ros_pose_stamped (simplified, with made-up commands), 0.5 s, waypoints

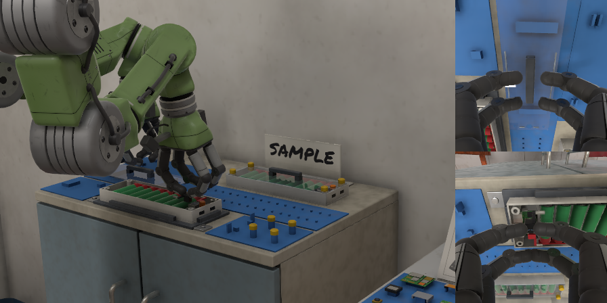R 404 -94 44, 17 -1 -98, 1 100 -1, 6, tips 18 -11 131, 18 11 131, -18 5 129, -18 -5 129. L 511 155 35, 0 0 -100, 100 -1 0, 19, tips 18 18 130, 18 -18 130, -18 -18 130, -18 17 130. Base. Camera -505 -939 427, 74 63 -24, 64 -77 -4
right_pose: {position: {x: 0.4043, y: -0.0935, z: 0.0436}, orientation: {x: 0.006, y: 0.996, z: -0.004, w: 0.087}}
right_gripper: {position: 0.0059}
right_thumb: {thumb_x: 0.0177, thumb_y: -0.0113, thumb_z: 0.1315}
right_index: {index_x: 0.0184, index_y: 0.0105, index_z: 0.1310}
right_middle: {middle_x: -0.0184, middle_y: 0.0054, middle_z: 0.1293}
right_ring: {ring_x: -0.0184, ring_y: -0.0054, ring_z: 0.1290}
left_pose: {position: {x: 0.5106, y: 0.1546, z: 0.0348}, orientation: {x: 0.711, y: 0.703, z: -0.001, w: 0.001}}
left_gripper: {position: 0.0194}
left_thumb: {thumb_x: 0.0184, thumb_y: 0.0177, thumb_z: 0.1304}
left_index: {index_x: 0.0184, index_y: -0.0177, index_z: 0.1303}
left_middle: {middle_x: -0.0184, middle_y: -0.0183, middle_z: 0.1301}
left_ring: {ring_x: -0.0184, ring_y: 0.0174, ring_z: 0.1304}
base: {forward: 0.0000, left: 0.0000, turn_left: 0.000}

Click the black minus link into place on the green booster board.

right_pose: {position: {x: 0.4043, y: -0.0919, z: 0.0343}, orientation: {x: 0.006, y: 0.995, z: -0.001, w: 0.100}}
right_gripper: {position: 0.0000}
right_thumb: {thumb_x: 0.0181, thumb_y: -0.0003, thumb_z: 0.1235}
right_index: {index_x: 0.0184, index_y: -0.0054, index_z: 0.1210}
right_middle: {middle_x: -0.0184, middle_y: -0.0066, middle_z: 0.1214}
right_ring: {ring_x: -0.0184, ring_y: 0.0065, ring_z: 0.1211}
left_pose: {position: {x: 0.5100, y: 0.1556, z: 0.0233}, orientation: {x: 0.711, y: 0.703, z: -0.003, w: 0.001}}
left_gripper: {position: 0.0207}
left_thumb: {thumb_x: 0.0184, thumb_y: 0.0180, thumb_z: 0.1297}
left_index: {index_x: 0.0184, index_y: -0.0181, index_z: 0.1302}
left_middle: {middle_x: -0.0184, middle_y: -0.0183, middle_z: 0.1300}
left_ring: {ring_x: -0.0184, ring_y: 0.0182, ring_z: 0.1296}
base: {forward: 0.0008, left: -0.0006, turn_left: 0.000}
